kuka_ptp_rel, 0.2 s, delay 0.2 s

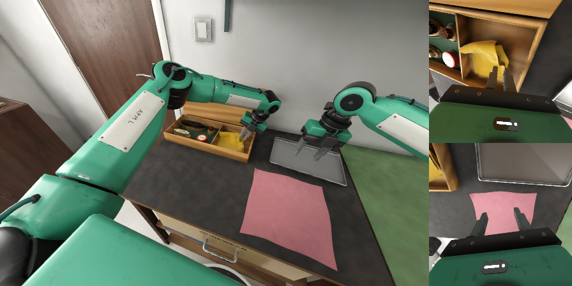R joints 87 39 -74 103 95 -98 56, 570 -148 158, -1 13 -99, 14 -98 -13, 60. L joints 105 7 -120 66 102 -88 53, 702 90 69, 1 36 -93, -2 -93 -36, 14. Torso joints 505. Camera 134 28 523, 70 26 -67, 35 -94 0

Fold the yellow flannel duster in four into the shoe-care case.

R: PTP_REL {A1 -0.67, A2 1.09, A3 0.14, A4 1.76, A5 -0.25, A6 -0.06, A7 -5.35}
L: PTP_REL {A1 -1.90, A2 3.87, A3 2.78, A4 -1.47, A5 1.40, A6 3.23, A7 -4.52}
L: GRIP(30.2)
